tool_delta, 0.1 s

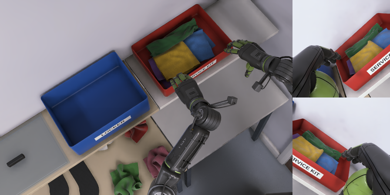R 200 1368 673, -30 93 23, -58 -37 72, 96, tips 15 -12 123, 21 106 124, 4 106 125, -12 107 122, -28 104 102. L 20 1366 563, -13 95 29, 37 32 -87, 96, tips 15 12 123, 21 -106 124, 4 -106 125, -13 -107 122, -28 -104 103. Base. Camera 1932, -9 92 37, 100 10 0

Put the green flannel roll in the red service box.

R500503503500500500500t500501500i500500500m500500501r500500500l500500500 L499497503500500500500t500500500i500501501m500500500r500500500l500499500 B502500500
